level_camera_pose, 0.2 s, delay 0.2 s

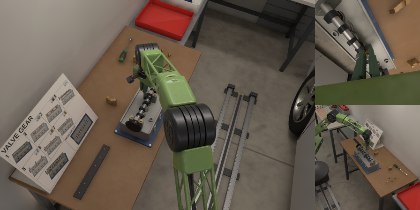R 43 1037 824, 0 100 -1, -76 0 65, 9. Base. Camera 1205, 9 81 58, 99 -11 0
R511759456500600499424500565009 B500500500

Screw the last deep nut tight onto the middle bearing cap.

R515760461500600500414500552000
